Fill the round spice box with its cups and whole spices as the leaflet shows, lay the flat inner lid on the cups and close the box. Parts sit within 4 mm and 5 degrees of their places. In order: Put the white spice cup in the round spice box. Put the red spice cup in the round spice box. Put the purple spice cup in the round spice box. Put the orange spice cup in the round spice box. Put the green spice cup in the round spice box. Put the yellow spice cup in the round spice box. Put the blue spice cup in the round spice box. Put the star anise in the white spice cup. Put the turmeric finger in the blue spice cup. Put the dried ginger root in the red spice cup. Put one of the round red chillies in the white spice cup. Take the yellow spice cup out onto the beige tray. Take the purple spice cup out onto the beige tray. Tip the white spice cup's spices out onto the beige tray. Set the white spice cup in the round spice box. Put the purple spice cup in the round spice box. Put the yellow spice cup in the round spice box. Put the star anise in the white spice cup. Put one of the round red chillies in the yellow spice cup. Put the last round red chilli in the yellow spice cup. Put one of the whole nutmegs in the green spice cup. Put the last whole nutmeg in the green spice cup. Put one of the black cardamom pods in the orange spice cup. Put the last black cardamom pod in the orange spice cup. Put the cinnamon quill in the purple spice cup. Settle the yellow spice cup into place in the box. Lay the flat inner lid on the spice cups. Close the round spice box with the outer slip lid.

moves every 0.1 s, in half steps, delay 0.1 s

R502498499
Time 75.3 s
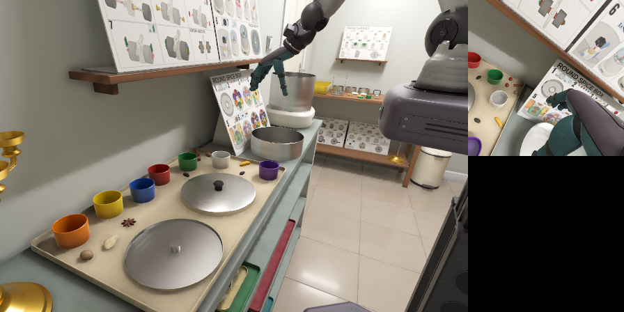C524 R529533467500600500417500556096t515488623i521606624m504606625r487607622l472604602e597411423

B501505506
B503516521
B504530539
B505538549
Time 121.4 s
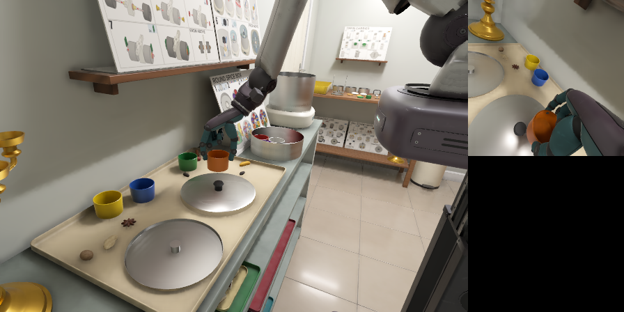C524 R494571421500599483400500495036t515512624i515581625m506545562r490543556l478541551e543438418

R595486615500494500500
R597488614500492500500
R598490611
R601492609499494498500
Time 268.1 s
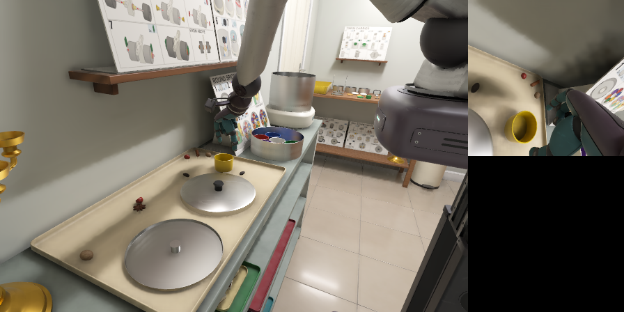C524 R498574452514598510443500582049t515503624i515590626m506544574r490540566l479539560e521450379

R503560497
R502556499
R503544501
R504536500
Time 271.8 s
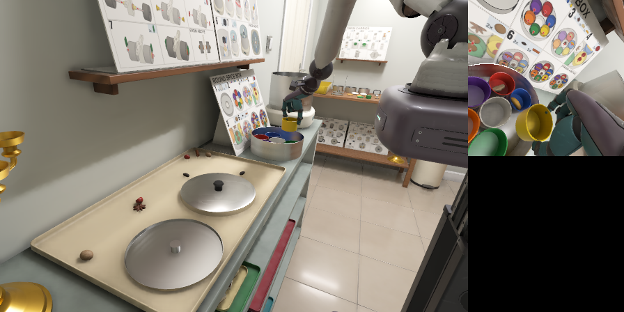C524 R562568509514598510443500582033t515514624i515580625m506545563r490542556l478542551e572439441

hold
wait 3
R498498496
hold
hold
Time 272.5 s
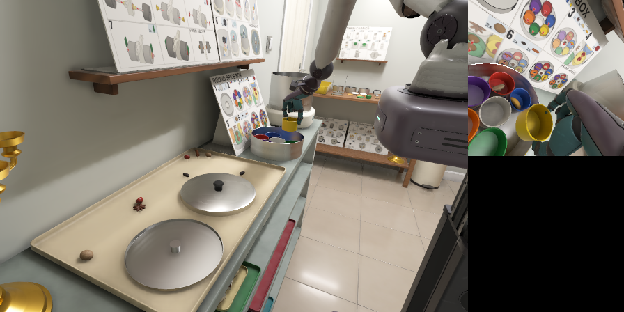C524 R562568508514598510443500582033t515514624i515580625m506545563r490542556l478542551e572439441

hold
R501516497
R501534497
R500550496
R501556497
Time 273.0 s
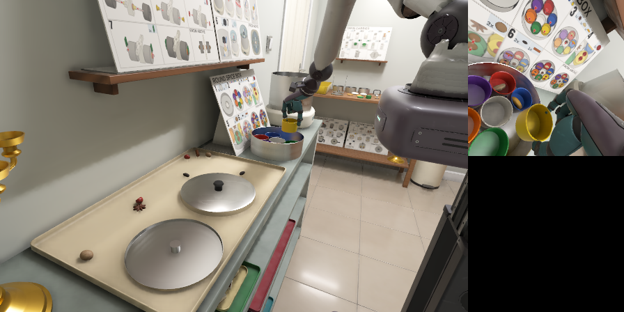C524 R562570508514598510443500582033t515514624i515580625m506545563r490542556l478542551e571441442

R501556497
R503554497
R501548497
R501542497
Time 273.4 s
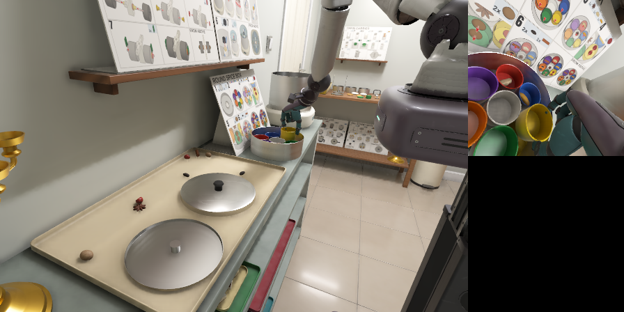C524 R562579508514598510443500582033t515514624i515580625m506545563r490542556l478542551e567448445

R501534497
R501526497
R501516497
hold
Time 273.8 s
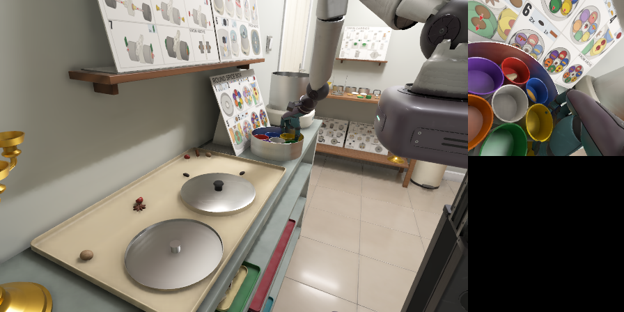C524 R562586508514598510443500582033t515514624i515580625m506545563r490542556l478542551e564454447

R501502497
hold
hold
Rt500508499i501492499
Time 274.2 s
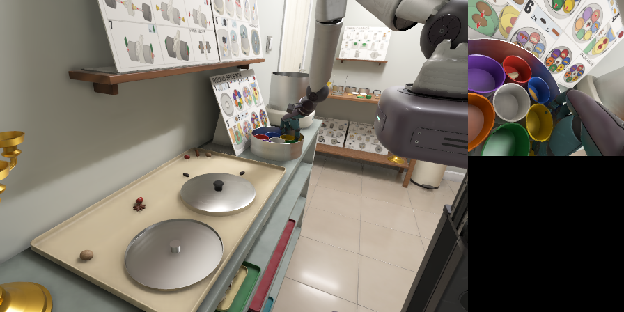C524 R562587508514598510443500582033t515514624i515580625m506545563r490542556l478542551e564455448

Rt501500500i500499500
Rt500498500i500502500
Rt500496500i500504500
Rt500490500i500510500m500499503r500499502l500499501
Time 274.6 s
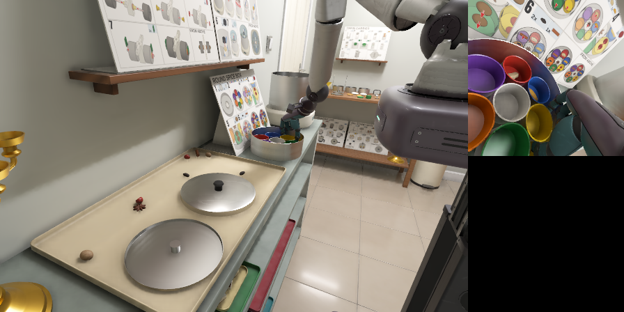C524 R562587508514598510443500582036t515512624i515582625m506545563r490542556l478542551e564455448

Rt500490500m500500506r500497503l501498505
Rt500494500i500505500m500500506r500498506l500499504
Rm500500506r500499504l501498504
R501486497500498500500m500499505l500499504
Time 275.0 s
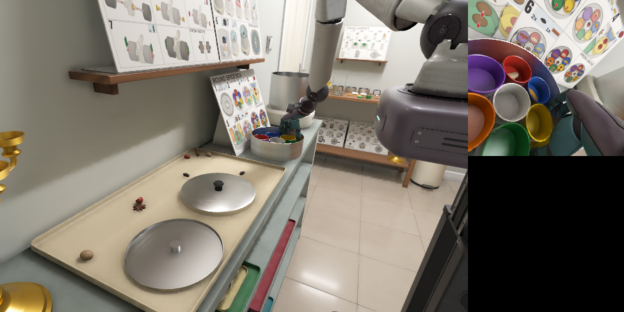C524 R562587508514598510443500582050t515503624i515591625m506544569r490540560l478540555e564455448

R497464493m500499504r500500502l501499504
R480446476500492500500m500500503r500500502l500501503
R452442449498482501500r500500502l501500502
R426452422497474503500r500500502
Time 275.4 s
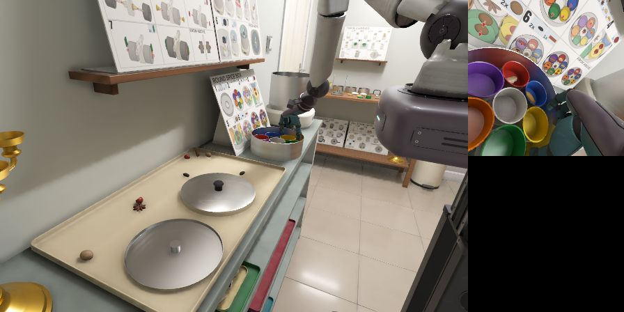C524 R560582506514598510441500581049t515503624i515591625m506543574r490540563l478539559e565451446

R411464403497468503500r500500502
R403476395497466503500r500500502e459466450
R399486392497464503500e456474452
R399490392495464503500e457480456
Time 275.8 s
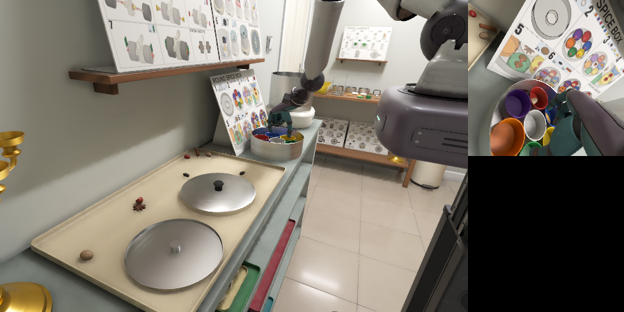C524 R545576492510599511428500569049t515503624i515591625m506544574r490540565l479539560e561443439

R401494392495464503500
R401496392495464503500
R401498392495464504500
R401500392495464503500
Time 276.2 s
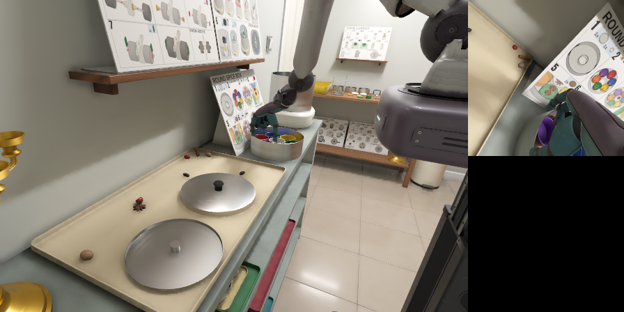C524 R528575474507599510415500553049t515503624i515591625m506544574r490540566l479539560e553440431

R399500392495464503500
R399502392495464503500
R401504392495466503500
R401504392495466503500
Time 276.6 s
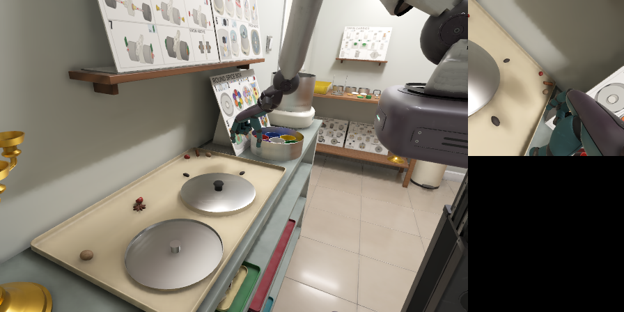C524 R511576457504600509406500534049t515503624i515591625m506544574r490540566l479539560e547439425

R401504392496466502500
R400504394496466502500
R400506394496466502500
R399506392494468501500
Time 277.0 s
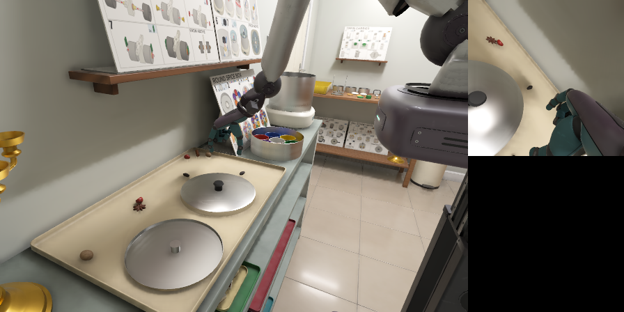C524 R495576440502600507401500516049t515503624i515591625m506544574r490540566l479539560e541440419

R399506392494468501500
R400504394496468500500
R400504394496468502500
R400504394496468502500
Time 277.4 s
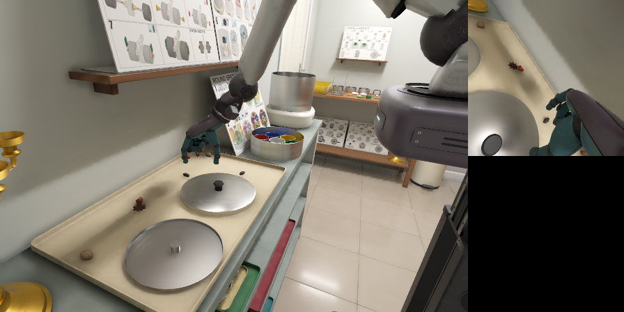C524 R478578422501600505400501497049t515503624i515591625m506544574r490540566l479539560e536443416

R398502395496470500500
R400504394496470500500
R399504397496470500500
R408502406496472502500
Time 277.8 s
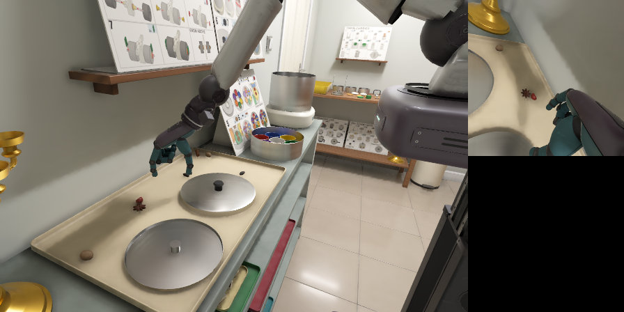C524 R460579405501600502402501480049t515503624i515591625m506544574r490540566l479539560e533450417

R422500422496476502500e500600566
R443498445496484502500e500582548
Re501554530
R488496488
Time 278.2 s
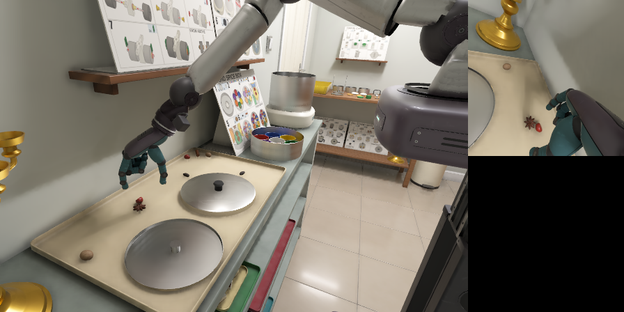C524 R448579392501600501406501467049t515503624i515591625m506544574r490540566l479539560e532465426

hold
R502498499
hold
hold
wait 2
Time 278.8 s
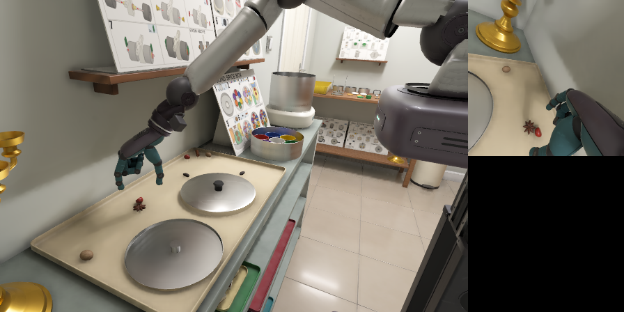C524 R447579391500600500406500467049t515503624i515591625m506544574r490540566l479539560e532467428

R504500500
hold
hold
R503498501
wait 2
R501514497t500506500i500494500
R498528496t500512500i500488500
R497538493i500488500
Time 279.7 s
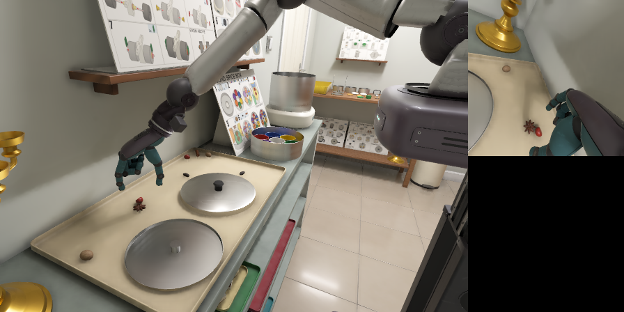C524 R447580391500600500406500467045t515506624i515587625m506544574r490540566l479539560e532467428

R495538494t500511500i500488500
R495532494t500508500i500495500
R497528495t500502500i500496500
R499524498t500502500i500498500
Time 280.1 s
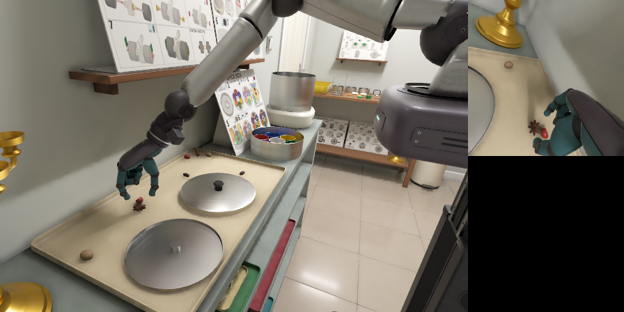C524 R446587390500600500406500467026t515519625i515575625m506544574r490540566l479539560e529472426

R502520499i500496500
R503518501t501510498i501488498m500500498r500500498l500501498
R502516499500498500500t500504499i500495499m500499500r500501500l500501500
R502518499t500499500i500503500m500500501r500500501
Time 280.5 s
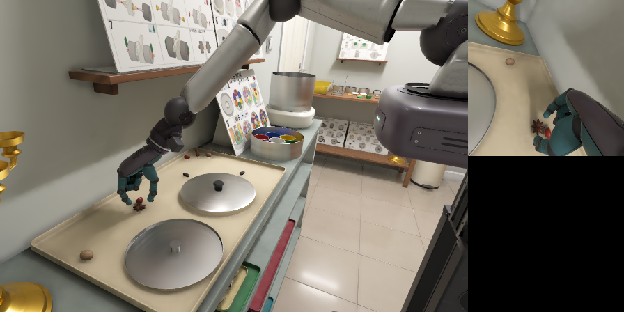C524 R445590390500600500406500467017t515523624i516568625m506544573r490540565l479539559e527474425

R503522501l500500501
R503516501t500497501
hold
hold
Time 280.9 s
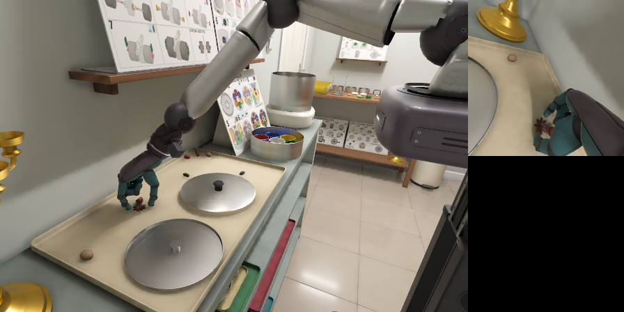C524 R445593390500600500406500466023t515520624i515573625m506544575r490540566l479539560e527478425

hold
Rt500506500i500496500
hold
Rt500506500
Rt500506500i500496500
Ri500496500
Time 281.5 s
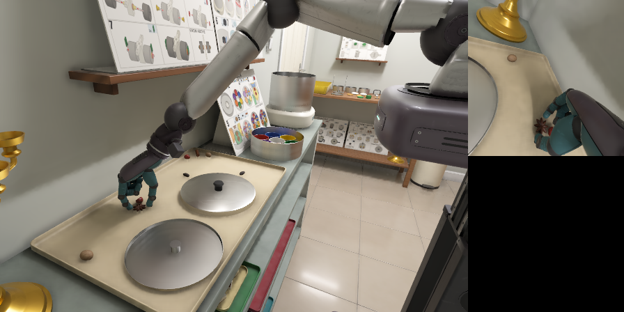C524 R445593390500600500406500466016t515525625i515569625m506544575r490540566l479539560e527478425

Rt500506500i500496500
Rt500502499i500499500
Rt500506498i500496499m500500498r500500499l500500499
Rt501508497i501493498m500500497r500500497l500500497
Rm500500497l501500497
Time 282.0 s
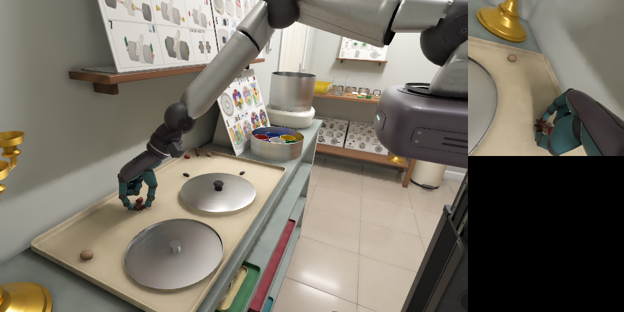C524 R445593390500600500406500466013t515528624i515568625m506544574r490540566l479539559e527478425

R504496500m500500497r500500497
R504486500t500506499m500500497r500500497l501501498
R509476505m500500497r500500497l500500498
R516464515500502500500
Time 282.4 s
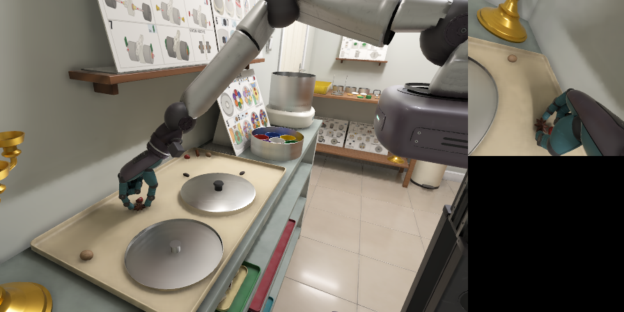C524 R445593390500600500406500466012t515528624i516567625m506544570r490540562l479540556e527478425

R534462531500504500500m500500497r500500497l500500498
R555464552500506500500
R575468571500508500500
R591472586500510500500m500501498r500501499l500501499
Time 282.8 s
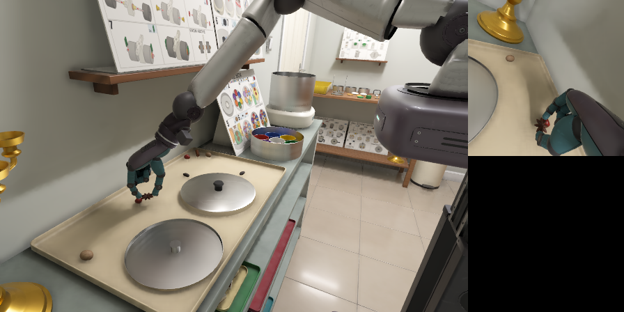C524 R451587395500600500405500468012t515528624i516567625m507544567r490540559l479540554e530470427

R601476594500510500500
R605478599500510500500
R604480600500510500500m500500499r499501499l500500499
R603480602500510500500
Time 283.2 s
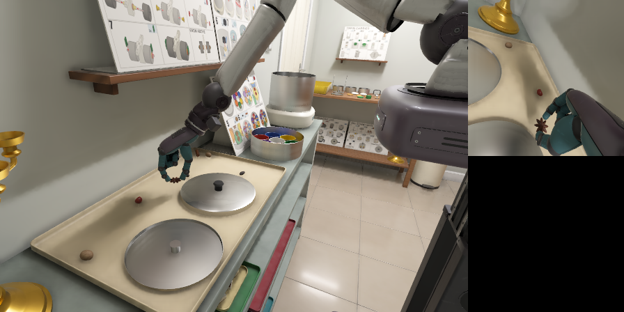C524 R466583411500600500404500473013t515528624i516567625m507545565r490541558l478541553e539459432

R602478601499510498500
R600478601499510498500
R598476602500510500500
R597476605500510500500e696558599
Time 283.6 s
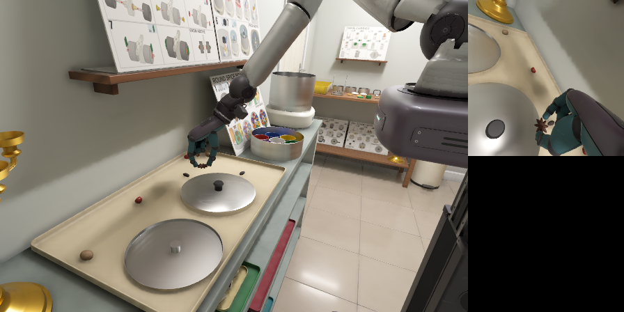C524 R483580427500600500402500479012t515528624i516567625m507545564r490541558l478541552e557457445

R597474605500510500500e703572582
R597474605500510500500e702574561
R595474606500510500500
R595478606500510500500
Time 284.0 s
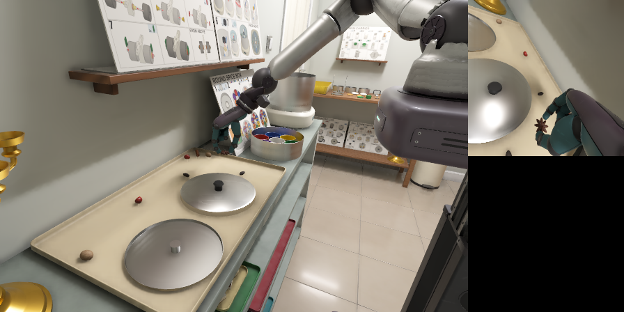C524 R499576445500600501401500485012t515528624i516567625m507545564r490541558l478541552e589466459

R595482606498512501500
R595484606500512500500
R595486606500512500500e620548484
R597490605500510500500e612550479
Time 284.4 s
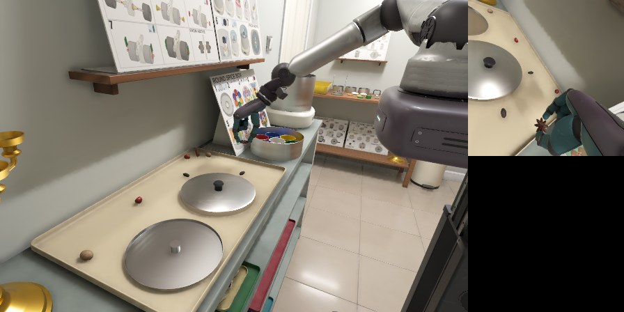C524 R514573462500600500400500491012t515528624i516567625m507545564r490541558l478541552e614474460

R597494605500510500500e601552475
R599498604500510500500e585544474
R597500605500512500500e573542473
R597502605500512500500t501506499r500501500e563542475
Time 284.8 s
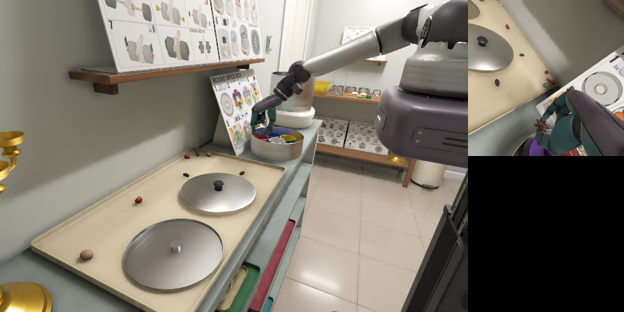C524 R530572480500600500400500497012t515528624i516567625m507545564r490541558l478541552e631482456

R588504596500512500500e549538477
R576506579e534532484
R554508554499506498500e522524490
R531502530
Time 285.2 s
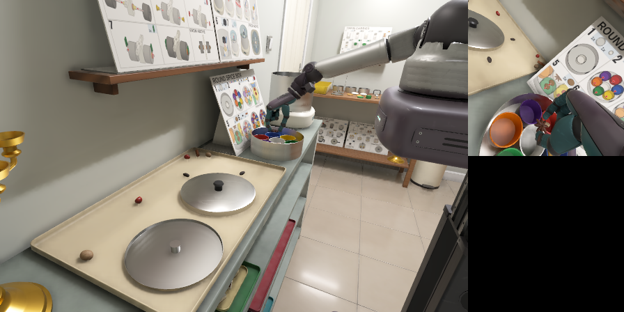C524 R544573495500600500400500503013t515528624i516567625m507545564r490542558l478541552e640489452

hold
R503500501502500499500
R502498499
hold
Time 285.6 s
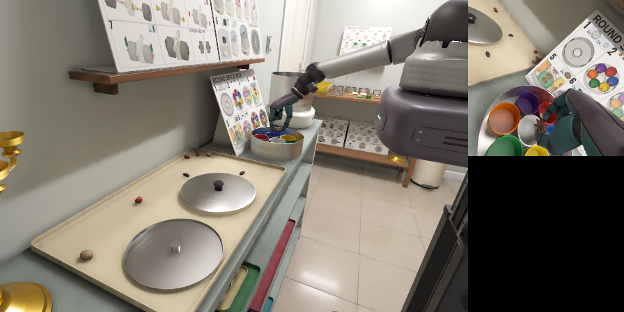C524 R547573497500600500400500504013t515528624i516567625m507545564r490542558l478541552e641491452

R501500497
R501516497
R501532497
R501542497
R501542497
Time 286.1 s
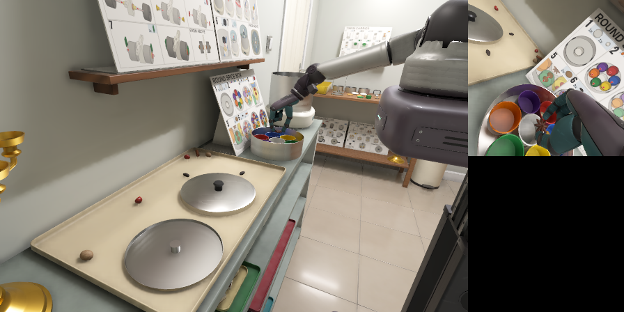C524 R547575498500600500400500504013t515528624i516567625m507545564r490542558l478541552e641492452

R500536496
R501528497
R501518497
hold
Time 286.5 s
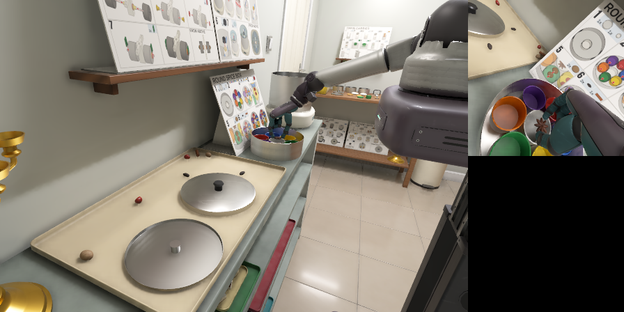C524 R547582497500600500400500504013t515528624i516567625m507545564r490542558l478541552e640495452

hold
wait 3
R498498496
hold
hold
